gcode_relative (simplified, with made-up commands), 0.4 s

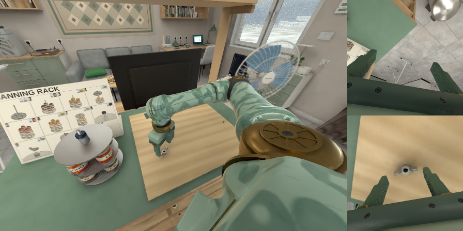R 388 -286 59, 0 0 -100, 13 -99 0, 70. L 443 315 309, 43 -1 -90, -1 100 -1, 110. Base. Head -52 39. Camera 160 -67 489, 48 -61 -63, -78 -62 0

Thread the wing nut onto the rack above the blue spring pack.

T1 G91 G1 X0.0 Y0.0 Z-29.6 A0.0 B0.0 C0.5 S69.9
